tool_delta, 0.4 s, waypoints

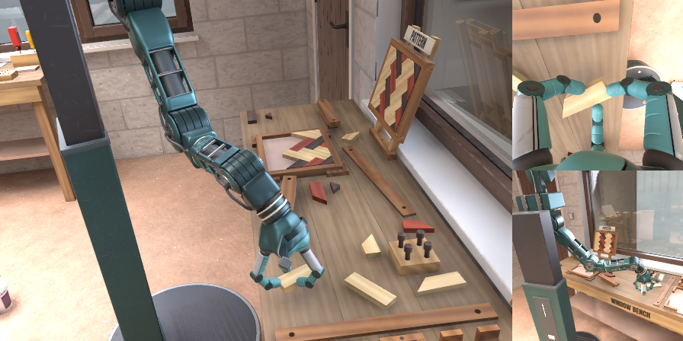R 0 633 693, 0 100 0, -86 0 51, 35, tips 0 -29 137, 20 12 136, -22 13 137. Base. Camera 1479, -5 48 88, 100 10 0

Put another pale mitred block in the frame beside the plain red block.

R360563456499499452485t500503499i499500500m503497498 B500500500
